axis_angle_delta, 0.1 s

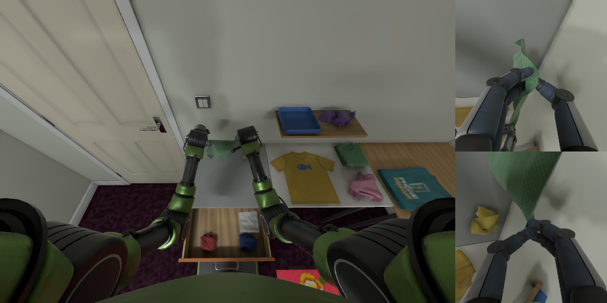R 661 -71 1078, 75 21 -63, 48 48 73, 0, tips 0 -1 143, 12 3 146, -12 4 146. L 660 118 1071, 34 -12 -93, 92 26 30, 0, tips 0 2 145, 12 -5 147, -12 -5 147. Base. Head 0 55. Camera 107 1 1757, 57 0 -82, 0 -100 0

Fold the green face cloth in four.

right position: 0.0 -0.2 -0.1; rotation: 0.85 0.40 -0.35 10.0; thumb: 0.0 2.6 -1.8; index: 0.0 -2.3 -1.3; middle: 0.0 -2.2 -1.3
left position: -0.1 0.1 -0.1; rotation: 1.00 0.02 0.00 3.5; thumb: 0.0 -3.0 -2.1; index: 0.0 2.6 -1.5; middle: 0.0 2.5 -1.4
base: 0.0 0.0 0.0
